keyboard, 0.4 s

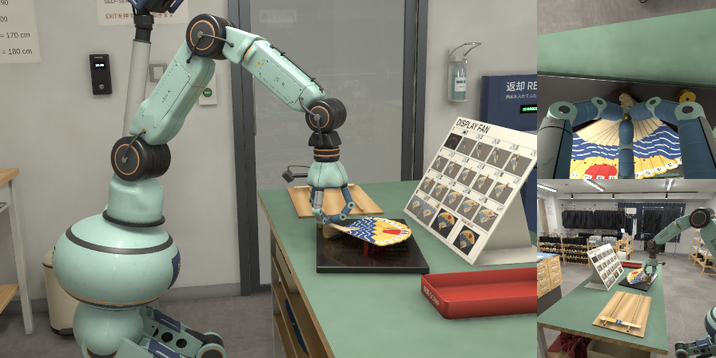R 126 392 1254, 0 100 0, 50 0 87, 12, tips 0 -14 132, 12 7 133, -12 7 133. Base. Camera 452, -1 22 98, 100 3 0

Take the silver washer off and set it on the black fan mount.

> r9 x12
